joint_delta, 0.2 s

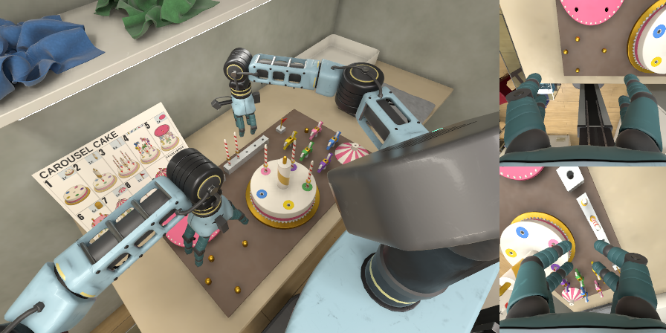R joints 96 35 -93 67 -86 93 -119, 585 -235 1065, -1 0 -100, 87 -50 -1, 30, tips 18 -23 131, 19 24 131, -19 23 131, -19 -23 131. L joints 103 37 -85 124 -74 95 -2, 341 76 1118, 0 0 -100, 0 -100 0, 112, tips 19 66 131, 19 -66 131, -19 -66 131, -19 66 131. Torso joints 761. Base. Camera 97 168 1664, 47 -39 -79, -69 -72 -6

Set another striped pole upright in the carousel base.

R486446497400491485453501t500499500i500499500m500500500r500500500 L500500500501501500501500 B500500500
